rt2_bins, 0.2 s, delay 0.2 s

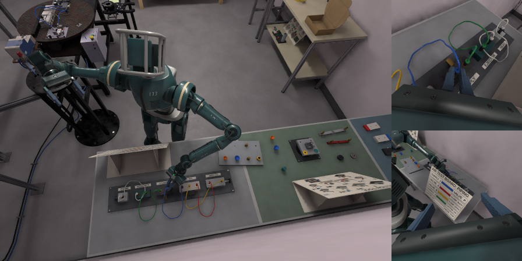R 331 -262 1361, 35 74 -58, 93 -19 32, 110. L 477 276 949, 65 -29 -70, -41 -91 -1, 12. Base. Camera 665 489 2099, -46 -15 -88, -36 93 3

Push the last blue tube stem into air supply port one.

0 128 128 128 128 128 128 0 128 129 125 128 128 128 255 128 128 128
